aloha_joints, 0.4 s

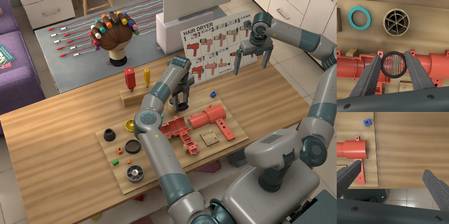R joints 115 66 -96 103 -77 104 -123, 539 -446 280, 0 0 -100, -34 -94 0, 128. L joints 94 -8 -94 57 -82 89 -112, 657 -143 128, -5 -1 -100, 5 -100 0, 50. Torso joints 656. Base. Camera -149 546 1502, 47 -36 -80, -61 -80 0
[1.638, -0.131, -1.645, 0.999, -1.428, 1.547, -1.962, 0.39, 2.009, 1.150, -1.684, 1.792, -1.338, 1.807, -2.140, 1.00, 0.656, 0.000, 0.000, 0.000]

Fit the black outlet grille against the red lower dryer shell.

[1.592, -0.023, -1.582, 0.967, -1.273, 1.631, -1.778, 0.34, 2.009, 1.150, -1.684, 1.792, -1.338, 1.807, -2.140, 1.00, 0.656, 0.000, 0.000, 0.000]
